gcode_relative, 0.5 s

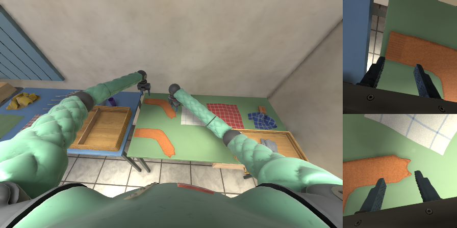R 791 -22 903, -1 0 -100, -84 -54 1, 55. L 970 249 901, 0 0 -100, -5 -100 0, 56. Base. Head 0 52. Camera 144 2 1667, 61 0 -79, 0 -100 0

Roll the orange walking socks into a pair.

T1 G91 G1 X9.1 Y21.7 Z-1.5 A0.2 B0.1 C-1.7 S55.3
T2 G91 G1 X-0.1 Y-0.5 Z0.3
